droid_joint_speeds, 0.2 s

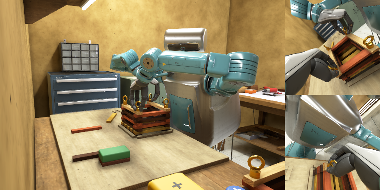R joints 122 19 -86 103 137 -76 -62, 371 8 138, 1 0 -100, -82 58 -1, 8, tips 14 35 124, 21 59 124, 4 58 125. L joints 132 52 -101 106 127 -62 -35, 504 151 138, 0 0 -100, -11 99 0, 7, tips 19 -37 123, 22 -60 125, 4 -58 125. Torso joints 132. Base. Camera 877 891 338, -46 -87 -18, -89 46 1

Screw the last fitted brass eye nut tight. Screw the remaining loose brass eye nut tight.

[0.25, 0.36, -0.25, 0.50, -0.24, 0.82, 1.09, 1.00, 0.000, 0.000, 0.000, 0.000, 0.000, 0.000, 0.000, 0.000, 0.000, -0.40, -0.34, 0.30, -0.63, 0.45, -0.77, -1.47, 1.00, 0.000, 0.000, 0.000, 0.000, 0.000, 0.000, 0.000, 0.000, 0.000, 0.012, 0.000, 0.000, 0.00]
